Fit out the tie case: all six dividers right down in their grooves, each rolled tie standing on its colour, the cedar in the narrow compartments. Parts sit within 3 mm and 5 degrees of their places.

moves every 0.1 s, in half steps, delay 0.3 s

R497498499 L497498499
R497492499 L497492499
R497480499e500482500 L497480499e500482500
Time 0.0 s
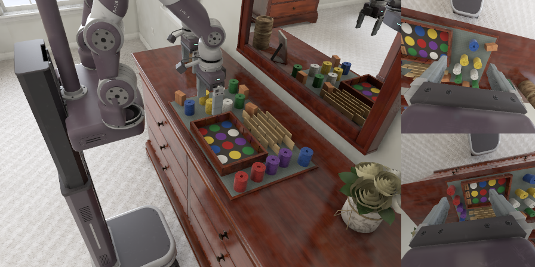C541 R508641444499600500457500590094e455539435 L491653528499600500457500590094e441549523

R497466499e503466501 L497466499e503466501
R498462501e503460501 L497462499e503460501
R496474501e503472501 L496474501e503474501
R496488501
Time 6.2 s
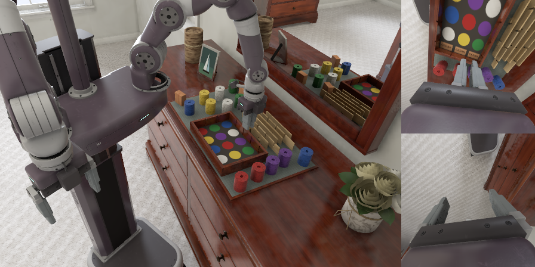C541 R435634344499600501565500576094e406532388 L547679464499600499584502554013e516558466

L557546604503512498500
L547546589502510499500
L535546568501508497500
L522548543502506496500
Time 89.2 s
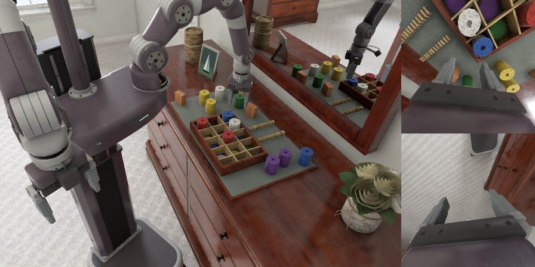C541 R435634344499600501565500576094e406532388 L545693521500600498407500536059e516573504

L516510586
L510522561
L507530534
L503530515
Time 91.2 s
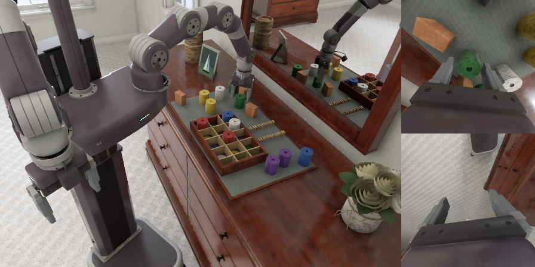C541 R435634344499600501565500576094e406532388 L552708550500600500408500538066e517597521

hold
L499498498500500500492
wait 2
L499482498
L499462498
L499428498
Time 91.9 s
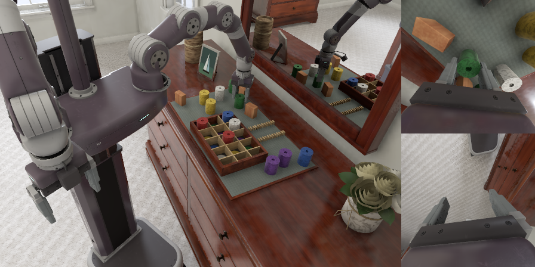C541 R435634344499600501565500576094e406532388 L552707550500600500408500538050e517597521

L497406492
L497408461
L498428423
L499460393
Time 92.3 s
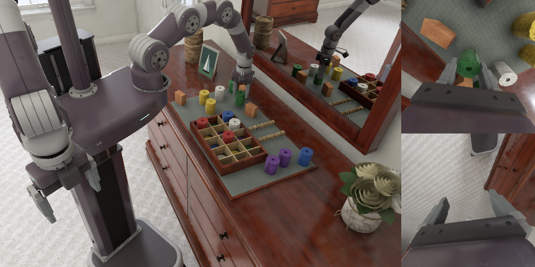C541 R435634344499600501565500576094e406533388 L552700550500600500408500538050e516591520

L500484376498498501500
L501498368
L501498368
L500498369497498499500
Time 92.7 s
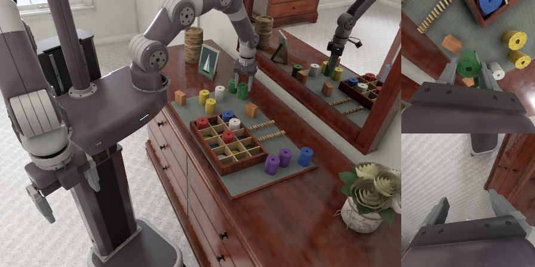C541 R434634344499600501565500576094e406532388 L552686537500600500408500538050e515575511

L497498369
L497500366500498500500
L498498367500498500500
L499500372
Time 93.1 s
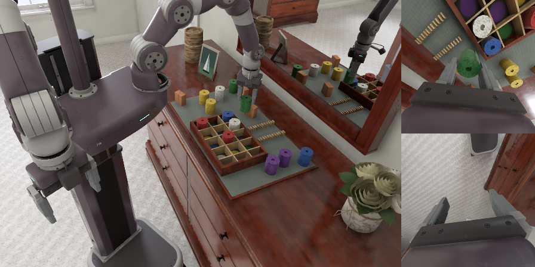C541 R435634344499600501565500576094e406532388 L552685511500600500407500537050e518569496

L498504380497498499500
L498516409
L498530441
L498538470
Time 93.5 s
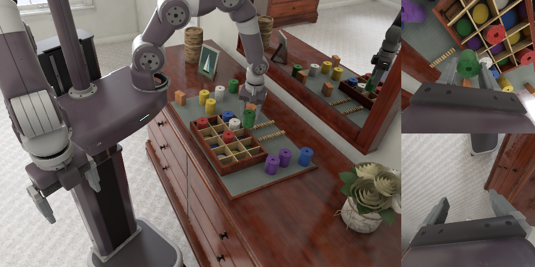C541 R435634344499600501565500576094e406532388 L552686484500600501407499536050e520566480

L499534488
L498520497
hold
hold
